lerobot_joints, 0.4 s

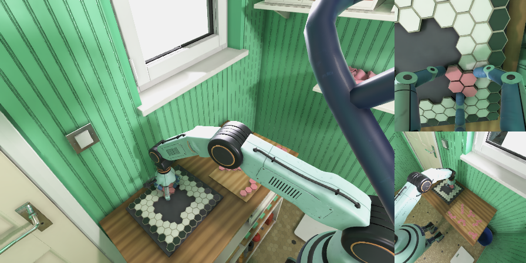R joints -11 61 58 4 51 44, 633 143 24, 3 8 -100, 81 -59 -3, 60, tips 0 -39 143, 32 18 140, -33 19 141. Torso joints 283. Base. Camera 79 403 872, 57 -50 -65, -71 -69 -9
{"j1.pos": -10.6, "j2.pos": 61.3, "j3.pos": 58.2, "j4.pos": 3.7, "j5.pos": 51.0, "j6.pos": 44.2, "grip.pos": 42, "thumb_x.pos": 0.0, "thumb_y.pos": -39.4, "thumb_z.pos": 142.8, "index_x.pos": 31.5, "index_y.pos": 17.8, "index_z.pos": 139.9, "middle_x.pos": -33.3, "middle_y.pos": 19.0, "middle_z.pos": 141.0, "t1.pos": 283.1, "forward.pos": 0.0, "left.pos": 0.0, "turn_left.pos": 0.0}

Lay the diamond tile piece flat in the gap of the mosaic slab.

{"j1.pos": -10.6, "j2.pos": 61.5, "j3.pos": 57.9, "j4.pos": 3.7, "j5.pos": 51.4, "j6.pos": 44.2, "grip.pos": 45, "thumb_x.pos": 0.0, "thumb_y.pos": -40.4, "thumb_z.pos": 142.9, "index_x.pos": 34.4, "index_y.pos": 19.7, "index_z.pos": 143.2, "middle_x.pos": -33.3, "middle_y.pos": 19.7, "middle_z.pos": 141.4, "t1.pos": 283.0, "forward.pos": -0.1, "left.pos": 0.0, "turn_left.pos": 0.0}
